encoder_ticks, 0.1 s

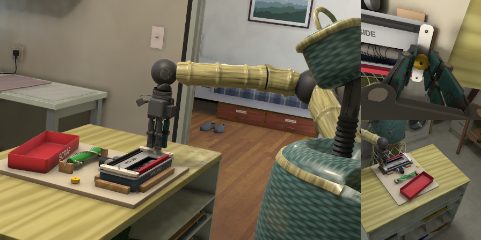R joints 119 34 72 93 -66 -88 -145, 772 -112 100, -1 0 -100, 34 -94 -1, 23. Torso joints 440. Camera -547 1063 575, 70 -68 -22, -67 -73 11
3400,2438,2867,3109,1295,1046,400,23,440

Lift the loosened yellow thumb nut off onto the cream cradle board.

3403,2434,2872,3099,1300,1037,419,0,440
